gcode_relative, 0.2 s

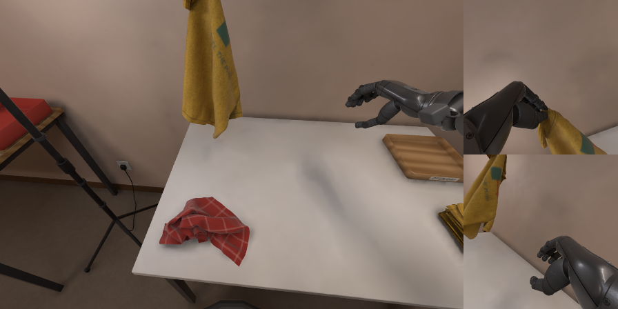R 532 -317 1062, 43 31 -85, 84 19 50, 43, tips 15 18 124, 21 75 126, 4 75 126, -13 76 122, -27 78 109. L 677 62 1330, 46 -14 -87, -88 0 -47, 0, tips 16 -40 125, 22 -52 126, 4 -47 125, -12 -47 121, -28 -49 110. Base. Head 0 42. Camera 111 -2 1348, 69 0 -72, 0 -100 0

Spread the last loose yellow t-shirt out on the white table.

T1 G91 G1 X0.0 Y0.0 Z0.0 A0.0 B0.0 C0.0 S42.9
T2 G91 G1 X-0.1 Y0.0 Z0.7 A0.0 B0.0 C0.0 S0.4
